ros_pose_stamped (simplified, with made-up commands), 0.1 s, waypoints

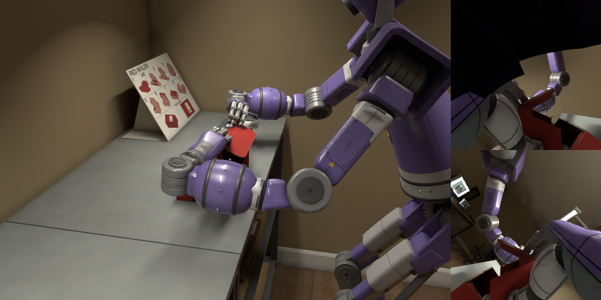R 477 -53 943, 6 84 -54, -37 52 77, 62, tips 15 8 124, 22 86 125, 4 84 125, -12 80 122. L 478 147 942, 5 -84 -54, 38 52 -77, 64, tips 16 -7 124, 21 -87 125, 4 -85 125, -12 -81 121. Base. Camera 217 1180 1385, 21 -90 -37, -97 -23 0
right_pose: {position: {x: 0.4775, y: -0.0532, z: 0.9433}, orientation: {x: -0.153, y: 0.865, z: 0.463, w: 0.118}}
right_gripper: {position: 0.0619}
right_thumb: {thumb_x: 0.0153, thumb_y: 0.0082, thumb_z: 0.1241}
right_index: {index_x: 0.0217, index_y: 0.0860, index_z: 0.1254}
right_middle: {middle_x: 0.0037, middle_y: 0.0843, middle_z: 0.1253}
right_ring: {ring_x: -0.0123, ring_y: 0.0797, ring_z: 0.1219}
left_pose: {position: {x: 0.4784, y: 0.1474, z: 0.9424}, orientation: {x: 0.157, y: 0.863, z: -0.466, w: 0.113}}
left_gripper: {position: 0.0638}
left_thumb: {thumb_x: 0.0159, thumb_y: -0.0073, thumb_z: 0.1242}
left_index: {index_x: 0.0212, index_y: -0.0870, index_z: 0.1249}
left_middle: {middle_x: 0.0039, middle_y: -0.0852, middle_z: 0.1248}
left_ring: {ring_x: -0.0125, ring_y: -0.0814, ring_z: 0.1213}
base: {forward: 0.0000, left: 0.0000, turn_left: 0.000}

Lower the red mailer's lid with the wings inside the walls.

right_pose: {position: {x: 0.4781, y: -0.0527, z: 0.9421}, orientation: {x: -0.150, y: 0.865, z: 0.465, w: 0.115}}
right_gripper: {position: 0.0593}
right_thumb: {thumb_x: 0.0153, thumb_y: 0.0092, thumb_z: 0.1241}
right_index: {index_x: 0.0206, index_y: 0.0832, index_z: 0.1253}
right_middle: {middle_x: 0.0040, middle_y: 0.0824, middle_z: 0.1253}
right_ring: {ring_x: -0.0124, ring_y: 0.0794, ring_z: 0.1218}
left_pose: {position: {x: 0.4787, y: 0.1469, z: 0.9420}, orientation: {x: 0.154, y: 0.864, z: -0.467, w: 0.110}}
left_gripper: {position: 0.0463}
left_thumb: {thumb_x: 0.0149, thumb_y: -0.0143, thumb_z: 0.1242}
left_index: {index_x: 0.0212, index_y: -0.0810, index_z: 0.1249}
left_middle: {middle_x: 0.0040, middle_y: -0.0818, middle_z: 0.1250}
left_ring: {ring_x: -0.0125, ring_y: -0.0794, ring_z: 0.1213}
base: {forward: 0.0001, left: 0.0000, turn_left: 0.000}
